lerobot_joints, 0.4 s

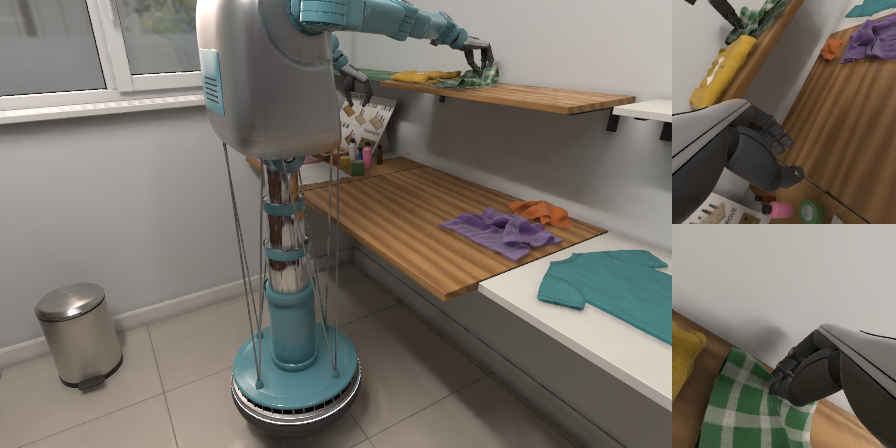R joints 85 -17 -68 12 14 -52 65, 733 -49 1198, 36 -11 -93, 89 -27 38, 0, tips 13 37 124, 21 50 125, 4 50 127. L joints 41 63 -51 128 51 -62 30, 404 219 1094, 0 0 -100, -87 50 0, 29, tips 15 -25 124, 21 -68 126, 4 -69 125. Torso joints 483. Base. Camera -441 -1121 1328, 44 80 -41, 87 -49 -2
{"right_j1.pos": 84.6, "right_j2.pos": -17.5, "right_j3.pos": -68.2, "right_j4.pos": 12.1, "right_j5.pos": 14.0, "right_j6.pos": -52.0, "right_j7.pos": 65.1, "right_grip.pos": 0, "right_thumb_x.pos": 13.3, "right_thumb_y.pos": 36.8, "right_thumb_z.pos": 124.3, "right_index_x.pos": 20.7, "right_index_y.pos": 50.2, "right_index_z.pos": 125.0, "right_middle_x.pos": 4.3, "right_middle_y.pos": 50.3, "right_middle_z.pos": 126.7, "left_j1.pos": 40.5, "left_j2.pos": 63.2, "left_j3.pos": -51.4, "left_j4.pos": 127.6, "left_j5.pos": 50.7, "left_j6.pos": -62.3, "left_j7.pos": 29.7, "left_grip.pos": 30, "left_thumb_x.pos": 15.1, "left_thumb_y.pos": -24.9, "left_thumb_z.pos": 124.3, "left_index_x.pos": 21.2, "left_index_y.pos": -68.3, "left_index_z.pos": 125.5, "left_middle_x.pos": 4.4, "left_middle_y.pos": -69.2, "left_middle_z.pos": 125.4, "t1.pos": 483.1, "forward.pos": 0.0, "left.pos": 0.0, "turn_left.pos": 0.0}

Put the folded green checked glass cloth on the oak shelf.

{"right_j1.pos": 83.7, "right_j2.pos": -14.0, "right_j3.pos": -71.3, "right_j4.pos": 18.1, "right_j5.pos": 17.7, "right_j6.pos": -52.8, "right_j7.pos": 64.0, "right_grip.pos": 0, "right_thumb_x.pos": 19.8, "right_thumb_y.pos": 75.9, "right_thumb_z.pos": 103.6, "right_index_x.pos": 18.9, "right_index_y.pos": 26.5, "right_index_z.pos": 111.3, "right_middle_x.pos": 4.9, "right_middle_y.pos": 34.4, "right_middle_z.pos": 117.2, "left_j1.pos": 40.4, "left_j2.pos": 63.0, "left_j3.pos": -51.5, "left_j4.pos": 127.5, "left_j5.pos": 50.5, "left_j6.pos": -62.2, "left_j7.pos": 29.8, "left_grip.pos": 30, "left_thumb_x.pos": 15.2, "left_thumb_y.pos": -24.7, "left_thumb_z.pos": 124.3, "left_index_x.pos": 21.2, "left_index_y.pos": -68.5, "left_index_z.pos": 125.6, "left_middle_x.pos": 4.5, "left_middle_y.pos": -69.3, "left_middle_z.pos": 125.5, "t1.pos": 484.5, "forward.pos": 0.0, "left.pos": 0.0, "turn_left.pos": 0.0}
